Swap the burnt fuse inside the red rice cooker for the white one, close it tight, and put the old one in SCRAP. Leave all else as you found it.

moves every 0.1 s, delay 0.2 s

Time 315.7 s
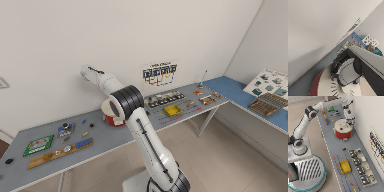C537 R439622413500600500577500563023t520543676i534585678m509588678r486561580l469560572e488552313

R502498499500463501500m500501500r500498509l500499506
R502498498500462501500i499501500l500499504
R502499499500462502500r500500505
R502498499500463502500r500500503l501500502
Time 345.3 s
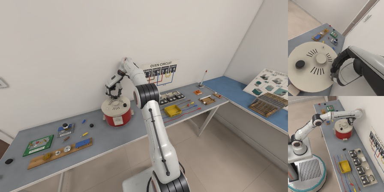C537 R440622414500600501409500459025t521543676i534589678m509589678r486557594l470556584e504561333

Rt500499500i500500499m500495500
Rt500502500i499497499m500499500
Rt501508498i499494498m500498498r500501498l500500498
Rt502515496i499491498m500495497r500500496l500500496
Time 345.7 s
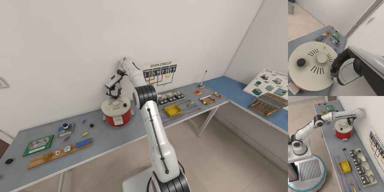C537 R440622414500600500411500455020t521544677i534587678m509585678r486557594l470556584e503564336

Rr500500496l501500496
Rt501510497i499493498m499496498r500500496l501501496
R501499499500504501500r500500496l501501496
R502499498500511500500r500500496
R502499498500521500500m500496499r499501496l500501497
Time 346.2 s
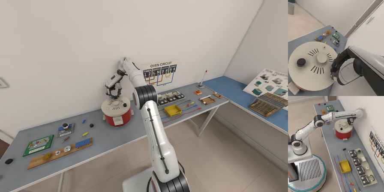C537 R440622414500600500410500456018t521546676i534586678m509584677r486557588l470556579e503564336

R501499498501530500500t503512497i498492498r499501496l500501497
R501499498501537500500t504514496m500494498r500501496l500501497
R501499498501538500500r500501497l500501497
R501499498502538500500t504515496i499492497r500502498
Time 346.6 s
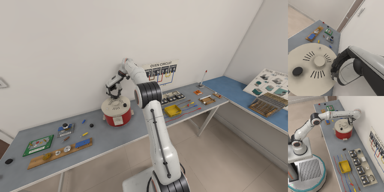C537 R440622413501600499401500489018t520546676i534585678m509585677r486558583l470558575e508551324

R501500498502537500500r499502498l500501499
R501500498502536500500
R500499498502532500500i498492498r499502499
R500499498502529499500
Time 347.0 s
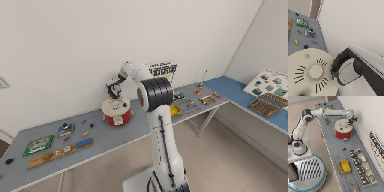C537 R440622413500600499410500544017t520547676i534585678m508584677r486560580l469559573e511541308

R500500498501526499500
R500500498501525499500
R500500498501524499500
R500500498501524499500
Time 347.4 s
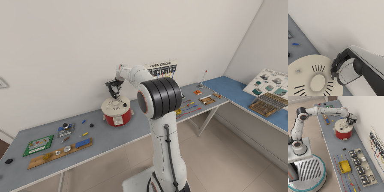C537 R440622413499600499433500574017t520547676i534586678m508584677r485561580l469559573e511538302

R500500498501524499500
R500500499501525498500
R500500499500528498500
R499499499500531499500
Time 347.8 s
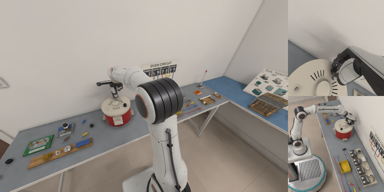C537 R440622413499600500468500595017t520547676i534586678m508584677r485561580l469559573e509537298

R499499499501535499500
R499499500501538498500
R499499500500538498500t505514496i498491497
R499499500500539498500
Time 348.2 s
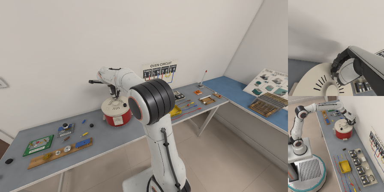C537 R440622413499600500516500599017t520546676i534586678m508584677r485561580l469559573e502540301

R499499500500538499500
R499499500500535499500
R499499500499526499500
R499499500499517499500t503508498i499496499m500497499
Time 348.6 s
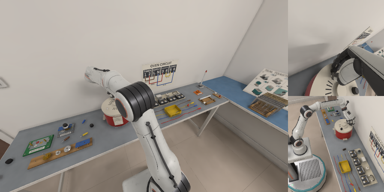C537 R440622413499600500562500578017t520546676i534585678m508584677r485561580l469559573e493546308

Rt500501500i500499500m500499500
R500499500t500499500i500501500m500501500
R500499500500498500500t500498500i500501500m500501500
R500499500500494500500t501498500i500502500m500502500
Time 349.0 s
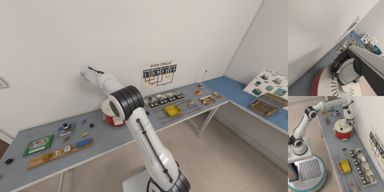C537 R440622413500600500581500558019t520546676i534586678m508585678r485561580l469559573e487553314

R501499499500488500500t501498500i500503500m500502500
R502498499500479500500t501496500i500506500m500507500r500498503l500499502
R502498499500470500500m500508500r500499505l500499505
R502498499500465501500m500505500r501496507l500498504
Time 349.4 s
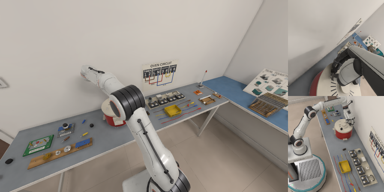C537 R439623413500600500575500566024t520543676i534588678m508587678r485561580l469559573e488551312

R502499499500463501500r500498508l501498507
R502499499500462502500r500499507l501499505
R502499499500461502500l500501504
R502499499500464502500r500500503l501500502
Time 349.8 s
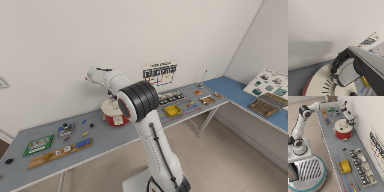C537 R440623413501600499528500596033t521540676i534593678m508594678r486557589l469556580e502540302

R502499499500468502500l501500502
R502499499500471502500l501499501
R502499499500473501500i500500499r500500501l500499501
R502499500500475501500
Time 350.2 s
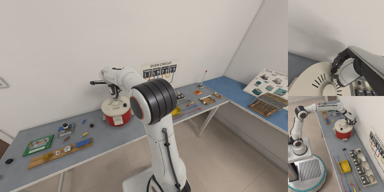C537 R440622413501600499477501597033t521540676i534593678m508594678r486557593l470557583e509537298

R501499500500477502500l501499501
R501499500500477502500
R501499499500476502500
R501499500499475502500
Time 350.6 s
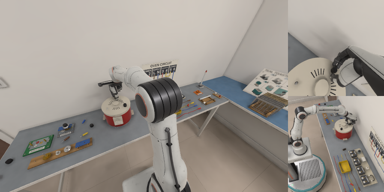C537 R440622413501600500447501585033t521540676i534593677m508594678r486557594l469555584e511537300

R501498500499474501500i500500501
R501499500499470501500
R501499500499468502500
R501499500499465502500
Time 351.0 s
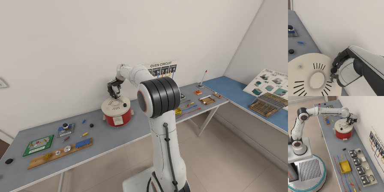C537 R440622413501600501416501555033t521540676i534593678m508594678r486557594l470555584e511540307

R501499500499463501500
R501499500498462501500
R500499500498462500500
R501499500498466500500t500503500i500494500m501496500
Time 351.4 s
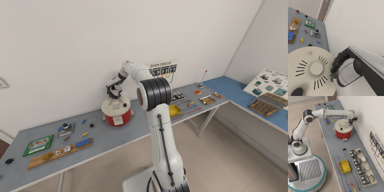C537 R440622414500600502401500512033t521540676i534593678m508594678r486557594l470555584e509546318

R500500499498473500500t500504500m501495500
R501500499498481500500i500494499m500495500
R501500499498491500500t500503500i500499499m500495500
R501499499499497500500t500503500m500495500
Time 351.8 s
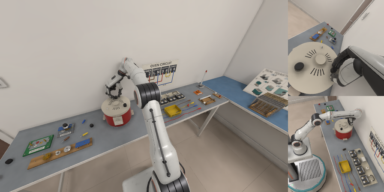C537 R440622414500600501408500460025t521543676i534588679m509590678r486557594l470555584e504562335

R501499499t500503500m500495500
Rt500503500i500501500m500500499
Rt500501500i499500500m500498499
Rt501507498i499497499m500495498r500500497l500501498
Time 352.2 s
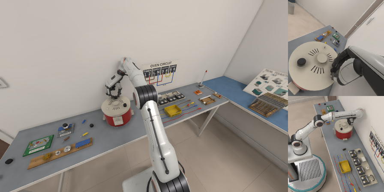C537 R440622414500600501411500455021t521545676i534588678m509586679r486557594l470555584e503564336

Rt501512496i499493498m499492497r500500496l501500496
Rt501514496i499493498m499491497r500500496l501501496
R501499499500502500500r500500496l501501496
R501500498500510500500t502516495i499493498m500491496r500500496l501501496
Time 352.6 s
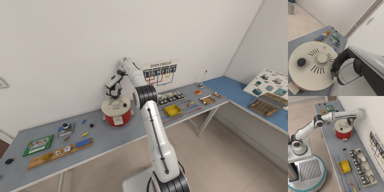C537 R440622414500600500411500455019t521547676i533588677m509586678r486557592l470556582e503564336

R501500498500519500500t502517495i499492498m500491496r500501496
R501500498500529500500t502520494i499491498m500490496r500501496l500501497
R501501498500535500500t503522492i498490497m499489495r500501496l500501497
R501501497501538500500t503525492i498489497m499488495r500501496l500501497
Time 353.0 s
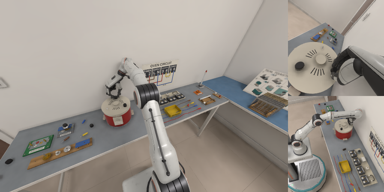C537 R440623413500600499403500474017t521547676i534586677m509584677r486557586l470557577e506555328

R501501497502538500500r499501496l500501497
R500502497502537500500r499501497
R500502498501533500500t504525491i498489496r499502498l500501499
R500502498501526499500
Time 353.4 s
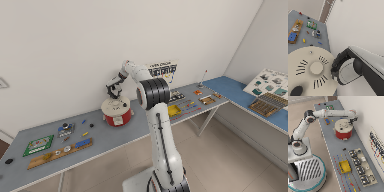C537 R440623413500600499404500529016t520548676i534586678m508584677r486558581l469559573e510543312

R500502498501519499500
R499502498501515499500
R499502498501514499500
R500502498501514499500
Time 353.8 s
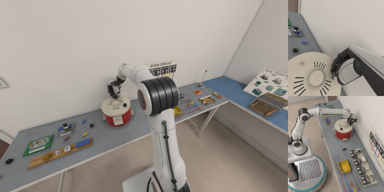C537 R440623413499600499421500561016t520548676i534586677m508584677r486560580l469559572e511539305

R500502498501514500500
R500502499500513500500
R499502499500512499500
R499502499500512499500
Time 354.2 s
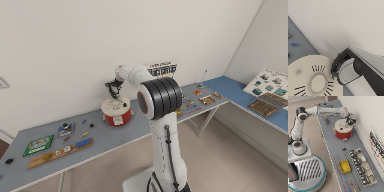C537 R440622413499600500435499576016t520548676i534586677m508584677r486560580l469559572e511537301

R499502499500512499500
R499502499500512499500
R500502499500513499500
R500502499500513499500
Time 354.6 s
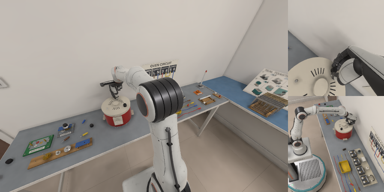C537 R440623413499600500450500587016t520548676i534586677m508583677r486560580l469559572e511537299

R499502499500513499500
R499502499501514499500t505525491r500502499
R500502499500514499500
R500502499500515499500
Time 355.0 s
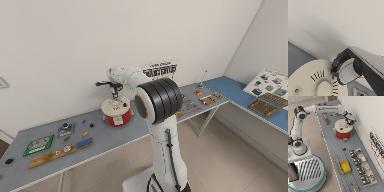C537 R440623413499600500468500595016t520548676i534586677m508583677r486560580l469559572e509537298

R499502499500516499500
R499502500500517499500
R499502500500518499500
R500501500500518499500
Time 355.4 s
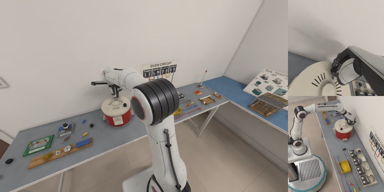C537 R440623413499600500491500600016t520548676i534586677m508583677r486561579l469559572e507538299

R500501500500518499500
R500501500500518500500
R500501500500518500500
R500501500500518499500
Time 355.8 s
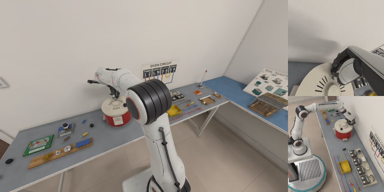C537 R440623413500600500514500599016t520548676i534586677m508583677r486561579l469559572e504539300

R500501500500518499500
R500501500500518499500t507525491
R500501500499518499500
R500501501499518499500
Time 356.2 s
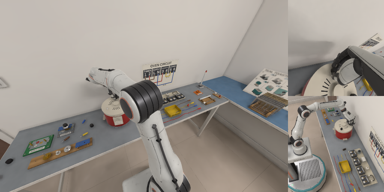C537 R440623413499600501540500592016t518548675i534585677m508584677r486561579l469559572e499542303

R500501500500516499500
R500501500500512500500t510525491
R501501500500508500500
R501501500499507500500
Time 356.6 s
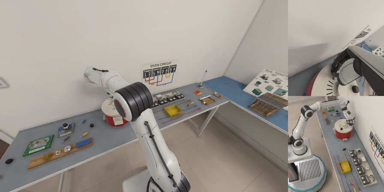C537 R440623413500600500561500579016t517548675i534585677m508584678r486561579l469559572e493546308

R501499499500500500500
hold
Rt512525492i497489496
R501499500
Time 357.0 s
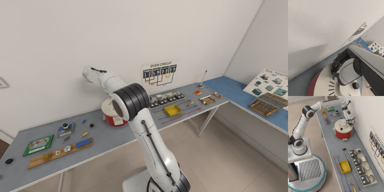C537 R440623413500600500567500574016t517548675i534585677m508584678r486561579l469559572e492547309

hold
Rt511524492m500489495
Rt505512497i499495499m500495498
Rt500500499i501500500m499500500
Rt500499500i500501500m500501500
Rt501499500i500502500m500501500
Rt501499500i499503500m500502500
Rt501497500i500503500m500503500
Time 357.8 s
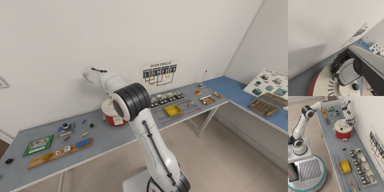C537 R440623413500600501566500575019t517546675i534586677m508585678r486561579l469559572e492547309

Rt503495500i500505500m500508499r500500504l500500503
Rt503495501m501506500r500496508l500499505
Rr500498505l502495506
Rt501499501i500501501r500498508l501497507
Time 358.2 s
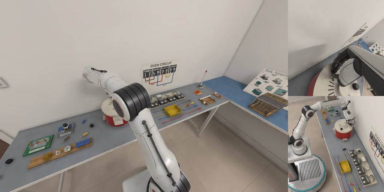C537 R439623413500600501566500575029t519541676i534592677m508592677r486561582l469559574e492547309

Rt501500500r500499507l500500504
Rt501500500r500499506l500501504
Rt501500500
hold
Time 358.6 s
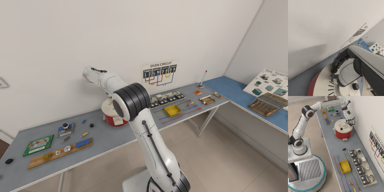C537 R439623413500600501566500575033t520540676i534593678m509594678r486558591l469556581e492547309

Rl501499501
hold
hold
Rl500500501
hold
hold
R502500500
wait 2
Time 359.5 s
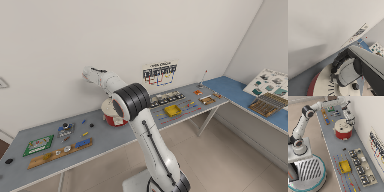C537 R440623413500600501566500575033t521539676i534593678m509594678r486557593l469556585e492547309

R501499500
R501494500
R501488499
R500481498500499500500
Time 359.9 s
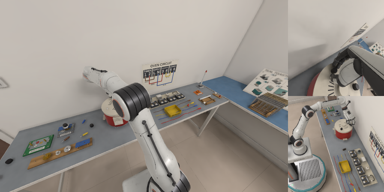C537 R440622413500600500566500575033t521539676i534593678m509594678r486557593l470556585e492547309

R498478497499497501500
R493481493497492502500
R487487488494487502500
R482493484492483501500
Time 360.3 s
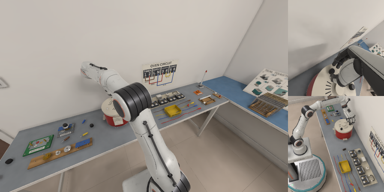C537 R438614411498600498562502579033t521539676i534593678m509594678r486557593l470556585e493546307

R480495483491480502500
R480497483490477502500
R480498483490475502500
R480500483491474503500
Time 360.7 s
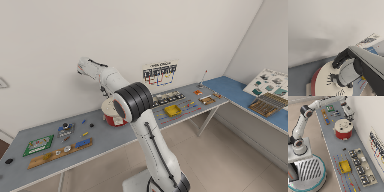C537 R429612404500599485536514592033t521539676i534593678m509593678r486557593l470556585e494545306

R481501484492474503500
R482502485493474503500
R482504485493474504500
R483505484494474504500
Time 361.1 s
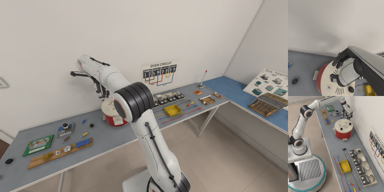C537 R421613396506596474498526597033t521539676i534593678m509593678r486557593l470556585e494545306

R484505485496474504500
R483506484496473505500
R484507485497473506500
R484509485498473506500
